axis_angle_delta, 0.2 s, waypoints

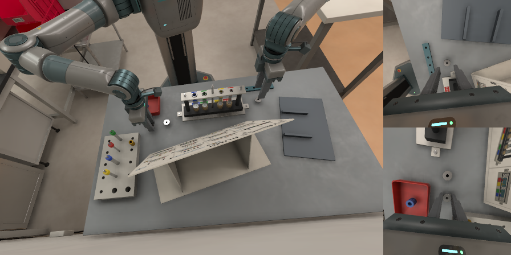R 579 -277 19, 0 0 -100, 97 -25 0, 26. L 627 189 76, 0 0 -100, 97 -25 0, 44. Camera 992 -161 659, -47 6 -88, 32 94 -10

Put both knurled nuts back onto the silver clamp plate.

right position: 0.0 -0.1 0.1; rotation: -0.96 0.06 0.27 0.8; gripper: 0.0
left position: 0.1 0.8 -3.8; rotation: 0.61 0.79 0.09 0.3
